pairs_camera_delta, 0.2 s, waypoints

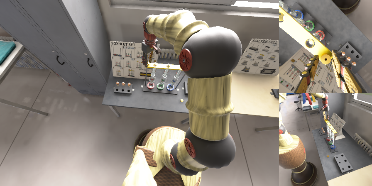R 61 -228 793, 0 42 91, -78 57 -26, 36. Base. Camera 1736, 0 -42 -91

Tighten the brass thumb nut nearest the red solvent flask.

position x=-1 y=+0 z=+1 rotation rx=+0.0 ry=-12.0 rz=-26.4 | base forward=+0 left=+0 turn_left=+0.0
